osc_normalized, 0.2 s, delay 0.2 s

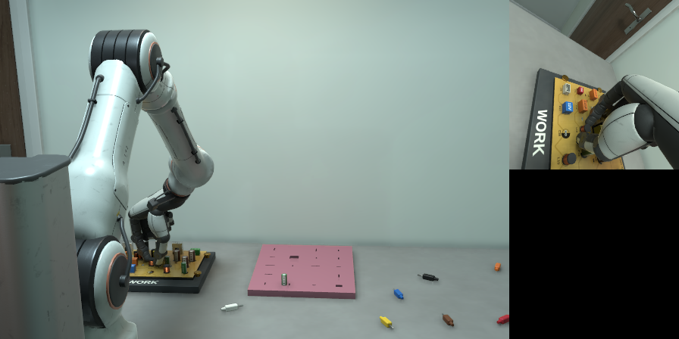R 710 102 54, 15 -1 -99, 49 87 7, 3, tips 33 46 177, 30 85 179, 8 57 91, -14 53 84, -30 54 77. Base. Camera -658 -344 593, 96 14 -23, 13 -99 -3

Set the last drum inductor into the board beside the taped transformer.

[0.003, -0.002, 0.055, 0.007, 0.013, -0.001, 0.98, 0.000, 0.000, 0.000, 0.000, 0.000, 0.000, 0.000, 0.000, 0.000, 0.000, 0.000, 0.000, 0.000, 0.000, 0.000, 0.000, 0.000, 0.000]
